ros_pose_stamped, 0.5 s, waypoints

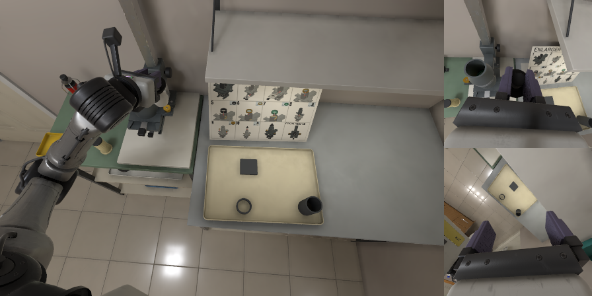R 553 18 710, 6 15 -99, 97 -23 2, 94. L 473 330 423, 84 15 -51, 17 -98 0, 23. Base. Head 24 66. Camera 214 24 816, 37 17 -91, 41 -91 0
right_pose: {position: {x: 0.5528, y: 0.0176, z: 0.7104}, orientation: {x: -0.782, y: -0.618, z: -0.070, w: 0.042}}
right_gripper: {position: 0.0940}
left_pose: {position: {x: 0.4729, y: 0.3304, z: 0.4228}, orientation: {x: -0.867, y: -0.076, z: -0.491, w: 0.043}}
left_gripper: {position: 0.0226}
base: {forward: 0.0000, left: 0.0000, turn_left: 0.000}
head: {pan: 0.420, tilt: 1.152}

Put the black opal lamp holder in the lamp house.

right_pose: {position: {x: 0.5530, y: 0.0176, z: 0.7106}, orientation: {x: -0.782, y: -0.618, z: -0.070, w: 0.042}}
left_pose: {position: {x: 0.4909, y: 0.4322, z: 0.4637}, orientation: {x: -0.858, y: -0.144, z: -0.486, w: 0.080}}
left_gripper: {position: 0.0004}
base: {forward: 0.0000, left: -0.0001, turn_left: 0.000}
